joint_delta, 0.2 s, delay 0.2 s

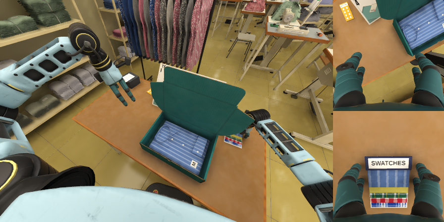R joints 38 42 -47 77 -134 72 -55, 562 -317 17, 24 -4 -97, -18 -98 0, 112, tips 19 -66 131, 19 66 131, -19 66 131, -19 -66 131. L joints 77 75 -60 116 -84 95 -94, 440 293 309, 15 -15 -98, -71 -71 0, 112, tips 19 64 131, 19 -64 131, -19 -64 131, -19 64 131. Torso joints 751. Base. Head 14 52. Camera 127 19 644, 60 15 -79, 25 -97 0

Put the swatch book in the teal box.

R501499500498500499499481t500513500i500488500m500488500r500512500 Lt500500500i500500500m500500500r500500500 B500500500
